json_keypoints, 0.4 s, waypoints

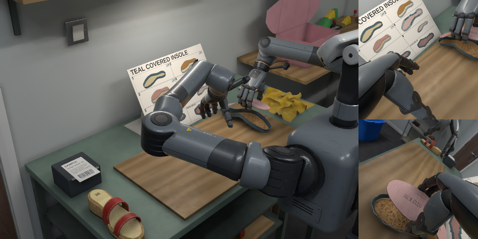R 547 -342 109, -5 5 -100, -3 100 5, 57, tips 16 8 124, 27 85 125, 6 79 125, -15 77 121. L 498 -76 168, -17 -20 -96, -95 30 11, 96, tips 17 13 122, 29 -106 123, 6 -107 125, -18 -107 121. Base. Camera -291 918 887, 61 -61 -50, -70 -71 1
{"right": {"points": [552.5, -348.1, 228.3, 548.1, -380.7, 106.6, 545.6, -303.5, 110.5], "thumb": [16.3, 8.3, 123.7], "index": [27.1, 85.2, 124.6], "middle": [5.6, 79.1, 124.7], "ring": [-15.3, 77.3, 120.9]}, "left": {"points": [519.1, -52.2, 283.3, 443.2, -58.6, 173.9, 553.1, -93.4, 161.2], "thumb": [16.9, 12.6, 122.0], "index": [29.1, -106.0, 123.5], "middle": [5.6, -106.9, 124.6], "ring": [-18.0, -107.0, 121.0]}, "base": [0.0, 0.0, 0.000]}

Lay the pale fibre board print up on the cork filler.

{"right": {"points": [556.1, -347.1, 211.2, 551.1, -372.5, 89.9, 549.2, -310.1, 93.1], "thumb": [16.8, 14.2, 123.7], "index": [27.2, 80.5, 124.7], "middle": [5.6, 78.9, 124.6], "ring": [-15.6, 77.3, 120.9]}, "left": {"points": [519.1, -51.8, 283.1, 443.2, -58.5, 173.7, 553.2, -93.2, 161.1]}, "base": [0.4, 0.0, 0.001]}
